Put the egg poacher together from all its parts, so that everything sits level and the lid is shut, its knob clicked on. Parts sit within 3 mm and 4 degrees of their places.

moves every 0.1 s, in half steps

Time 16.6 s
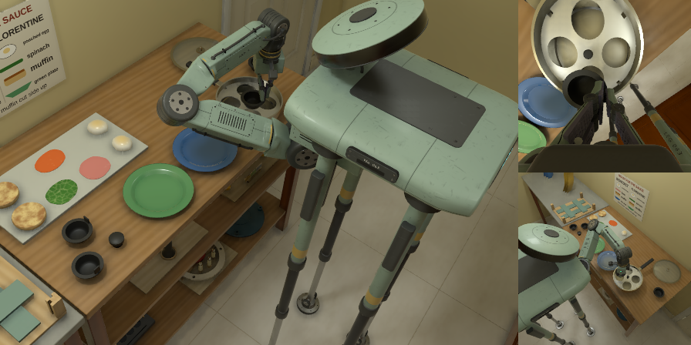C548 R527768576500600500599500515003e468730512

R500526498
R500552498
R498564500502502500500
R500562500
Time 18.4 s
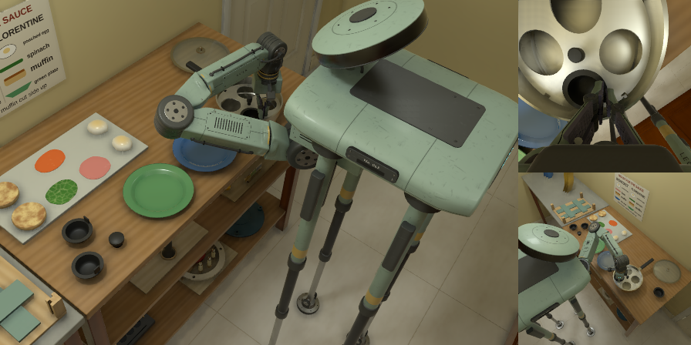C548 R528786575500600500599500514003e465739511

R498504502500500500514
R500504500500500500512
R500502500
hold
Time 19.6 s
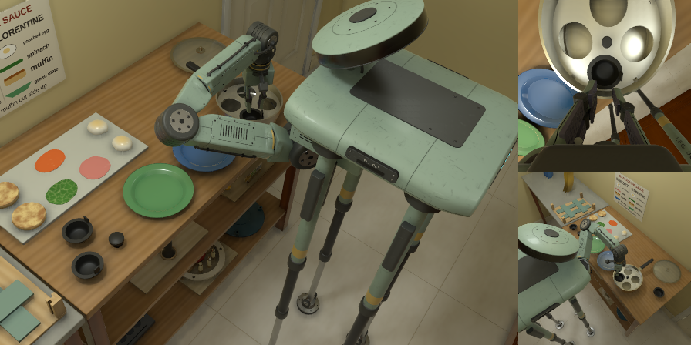C548 R518773567500600501598500522026e470732492

R395500410498480500500e567506337
R397500410498482500500e583494355
R397500410498482500500e596482372
R396500408498482502500e588494397
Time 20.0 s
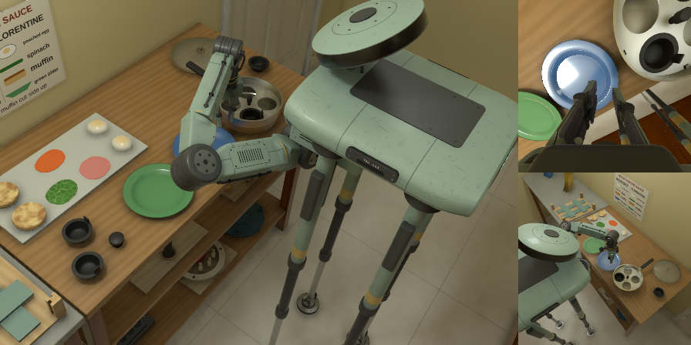C548 R495773548501600501594499535026e486733460

R394500406498480502500e587492415
R398502407498480502500e573496437
R396502404498480502500e567494450
R400502407500482502500e557486467
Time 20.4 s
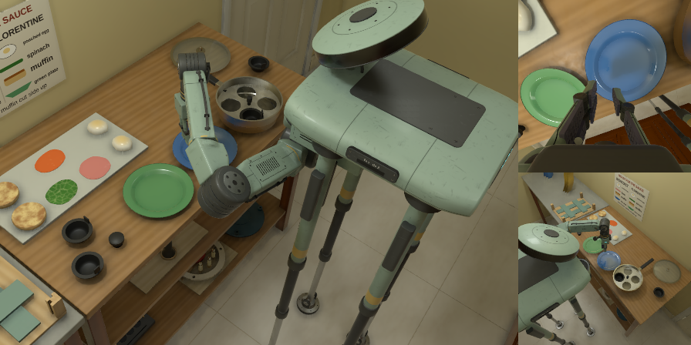C548 R476773531501600501588499547026e502733445

R398500403498482502500e545492472
R400500401498482502500e524506483
R402502401498482500500e511514489
R402502401498480502500e503512494
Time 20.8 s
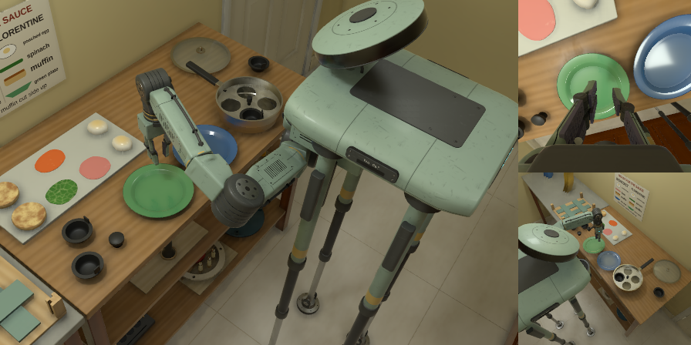C548 R452773508501600501580499560026e509733440

R402500401498480502500e494508501
R404500401498480502500e487506506
R403502399498482502500e479506511
R408504400498482502500e474504515
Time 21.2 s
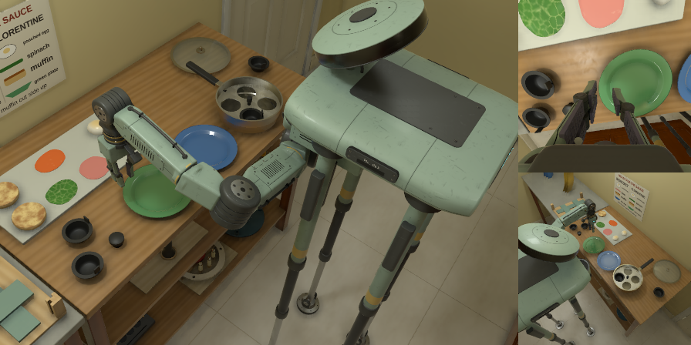C548 R434773489501600501572499570026e507735441

R414508407498482502500e468504520
R424514418498484502500e464504522
R438528435496486502500
R454540455496488502500
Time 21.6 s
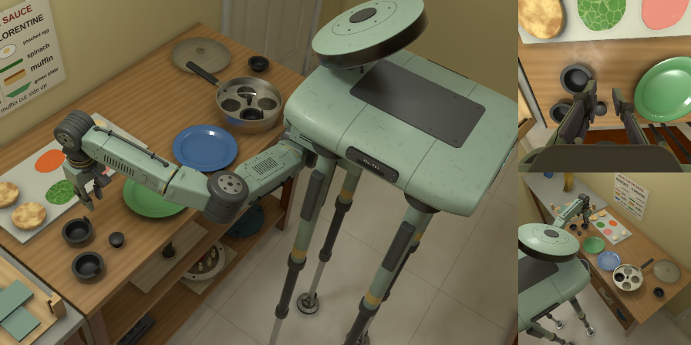C548 R416776468501600501562498579026e500737445

R471538475498492502500
R482528488498496502500
R492516497
hold
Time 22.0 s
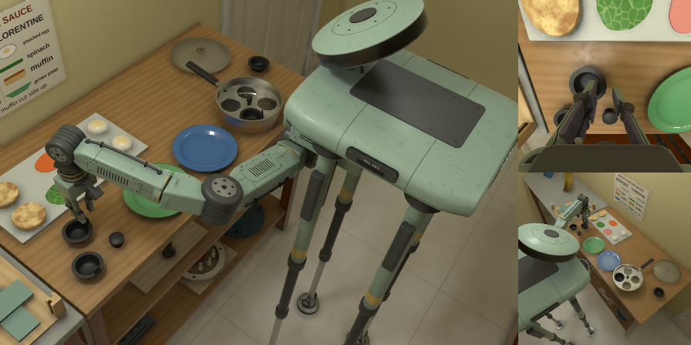C548 R412782464500600501559499581026e498740446

R498502500
hold
hold
hold
R502514500
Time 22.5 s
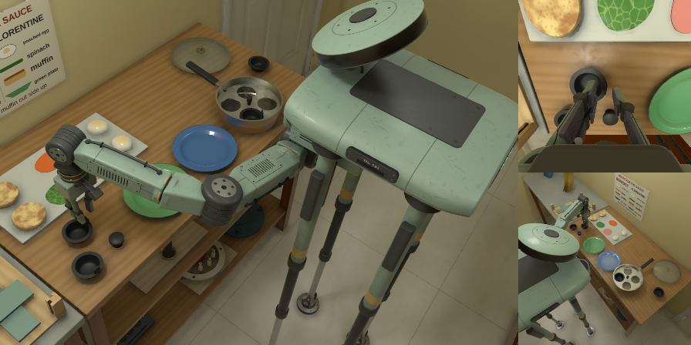C548 R412783464500600500559500581026e498740446

R504528500
R502534498
R502530500500500500474
R502520500
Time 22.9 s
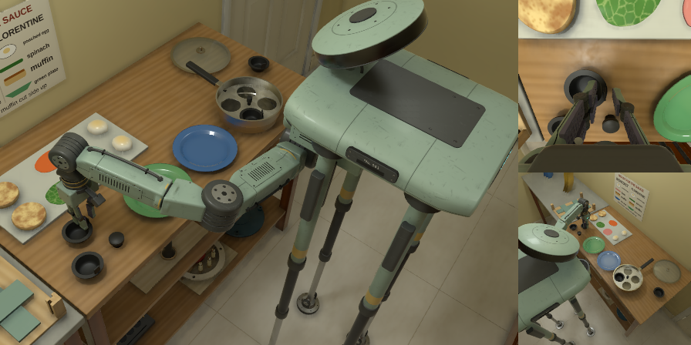C548 R412789464500600500559500581023e499744444

R500510500
hold
hold
R500500500
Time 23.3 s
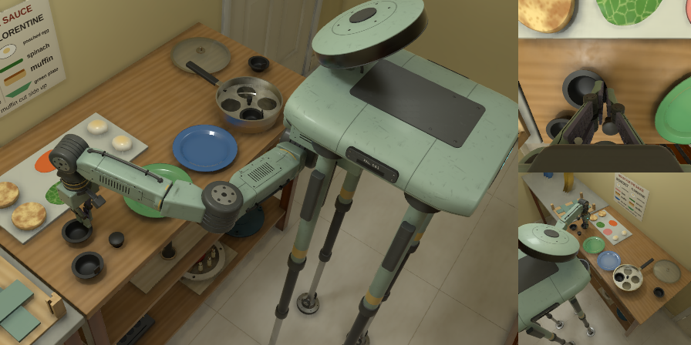C548 R412790464500600500559500581003e499744444

hold
hold
hold
R500474500e500480504
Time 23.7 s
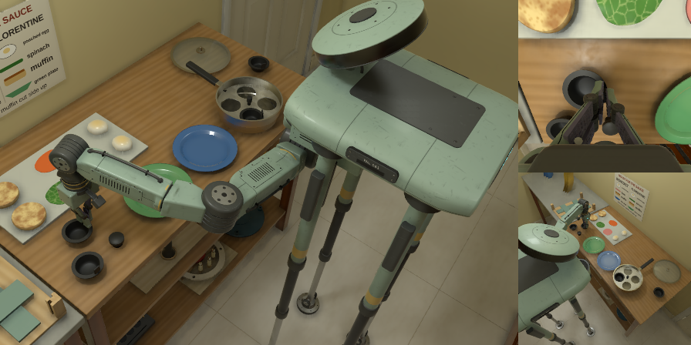C548 R412790464500600500559500581003e499744444

R500446500e495464511
R500418500e492454517
R502412502e492454519
R510420513
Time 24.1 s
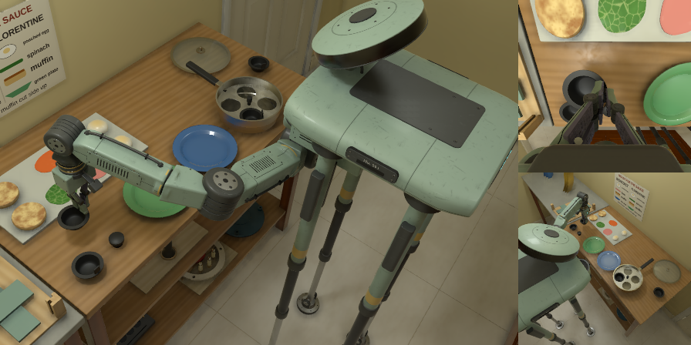C548 R412773465500600500559500581003e498736447

R521446524
R523472525
R519490522
R512500515
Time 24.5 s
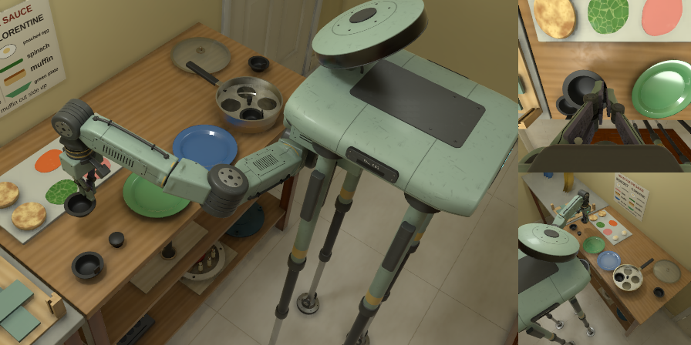C548 R417768470500600500559500581003e500732447

hold
hold
hold
R519500522500496500500
